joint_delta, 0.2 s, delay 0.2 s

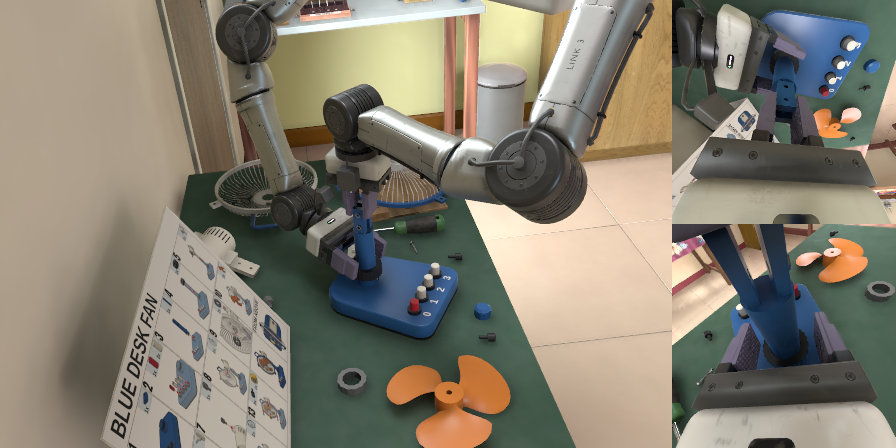R joints 56 18 -139 71 -140 -47 9, 325 -26 83, -20 95 -26, 98 20 0, 67. L joints 42 15 -85 106 -137 93 -66, 324 -26 192, -1 -1 -100, -46 89 0, 21. Torso joints 567. Base. Camera 898 770 812, -45 -70 -55, -80 59 -9

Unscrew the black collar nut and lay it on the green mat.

R235640869639808676090500 L500500496498493500501480 B500500500
